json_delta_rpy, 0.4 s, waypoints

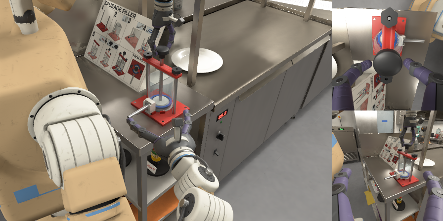R 260 -91 278, 18 98 -7, 98 -18 -3, 126, tips 0 -74 146, 0 74 147. L 456 262 263, 0 0 -100, -93 -36 0, 56, tips 0 37 146, 0 -36 146. Base. Camera -31 -616 778, 40 68 -62, 88 -48 4

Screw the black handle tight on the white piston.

{"right": {"position": {"x": -0.4, "y": 0.3, "z": 0.1}, "rotation": {"roll": 0.0, "pitch": -0.1, "yaw": 0.0}, "index": {"index_x": 0.0, "index_y": -0.1, "index_z": 0.0}}, "left": {"position": {"x": 0.3, "y": 0.1, "z": 0.0}, "rotation": {"roll": -0.1, "pitch": 0.1, "yaw": -2.6}, "grip": 0.35, "thumb": {"thumb_x": 0.0, "thumb_y": -7.0, "thumb_z": -1.0}, "index": {"index_x": 0.0, "index_y": 9.7, "index_z": -1.0}}, "base": {"forward": 0.0, "left": 0.3, "turn_left": 0.0}}
